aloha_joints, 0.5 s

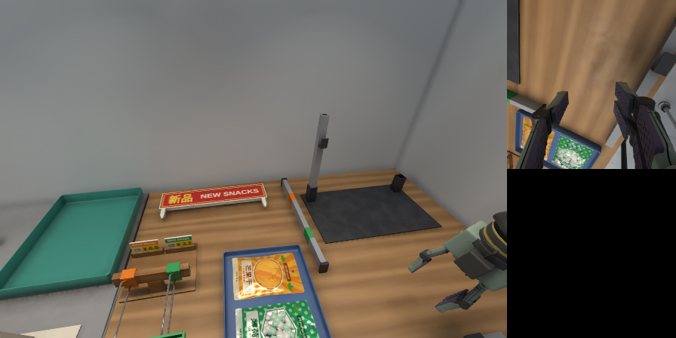R joints 103 90 -69 111 108 -99 -115, 552 -292 914, 15 21 -97, -79 -56 -25, 60. Torso joints 598. Base. Head 9 33. Camera 245 13 1348, 83 12 -55, 15 -99 0
[1.806, 1.563, -1.206, 1.931, 1.884, -1.723, -2.001, 0.50, 0.598, 0.000, 0.000, 0.000, 0.150, 0.581]

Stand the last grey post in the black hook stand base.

[1.866, 1.744, -1.440, 1.766, 2.089, -1.773, -1.915, 0.50, 0.599, 0.000, 0.000, 0.000, 0.152, 0.580]
